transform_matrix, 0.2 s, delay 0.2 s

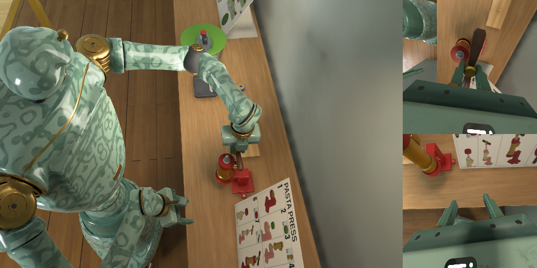R 403 -57 176, 50 26 -82, 46 -89 0, 60. L 524 147 293, 0 1 -100, 95 32 0, 25. Camera 533 -356 1198, -13 50 -85, 97 24 -1
right matrix: 0.729 0.464 0.504 0.403 0.383 -0.886 0.262 -0.057 0.568 0.002 -0.823 0.176; gripper: 0.060
left matrix: -0.316 0.949 -0.005 0.524 0.949 0.316 0.009 0.147 0.010 -0.001 -1.000 0.293; gripper: 0.025

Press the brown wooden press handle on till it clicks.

left matrix: -0.316 0.949 -0.004 0.521 0.949 0.316 0.005 0.138 0.006 -0.003 -1.000 0.289; gripper: 0.015
